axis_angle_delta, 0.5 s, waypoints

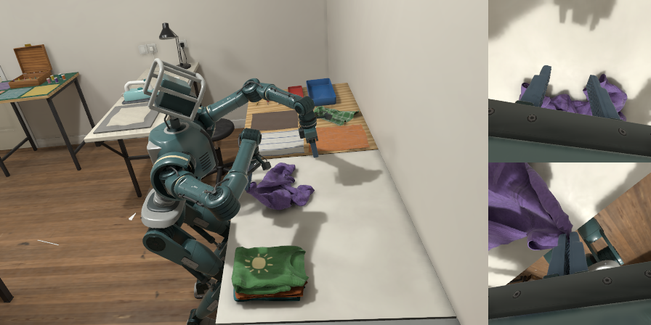R 295 -171 135, -21 0 -98, -47 -88 10, 3. L 571 35 140, 15 0 -99, 1 -100 0, 51. Base. Camera 472 -1349 950, -12 85 -51, 99 6 -14

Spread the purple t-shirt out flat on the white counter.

right position: -2.9 -0.9 -2.1; rotation: 0.23 0.17 0.96 16.4; gripper: 0.5
left position: 0.0 0.0 0.1
base: 0.0 0.0 0.0
